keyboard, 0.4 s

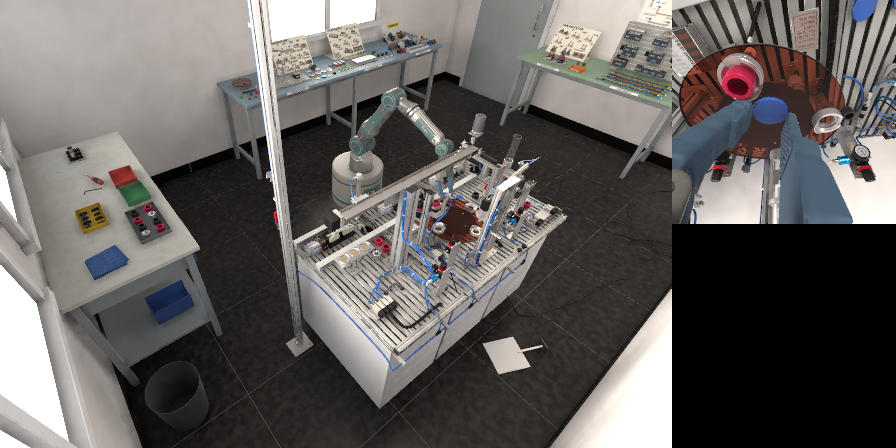R 614 1243 1582, 23 91 -35, 97 -16 20, 39. Base. Camera 2240, 0 68 73, 100 0 0

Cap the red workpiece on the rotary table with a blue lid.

> a34 f12 s7 i1 x14
